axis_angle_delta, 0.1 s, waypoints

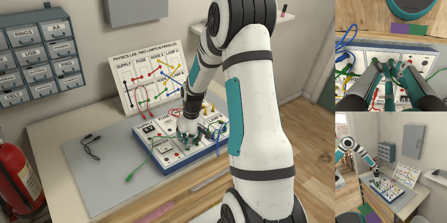R 502 -178 89, 0 0 -100, 75 66 0, 5, tips 0 -7 147, 7 -1 146, -4 12 144, -11 3 146, -9 -5 148. Base. Camera -35 255 811, 66 -41 -63, -52 -85 1

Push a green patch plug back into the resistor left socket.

position: -0.1 0.2 -0.8; rotation: 0.92 0.02 -0.39 0.1; gripper: 0.0; thumb: 0.0 0.1 -0.2; index: -0.2 -0.2 0.0; middle: 0.9 -0.8 0.1; ring: 0.8 0.2 0.0; little: 0.3 0.4 -0.3
base: 0.0 0.0 0.1
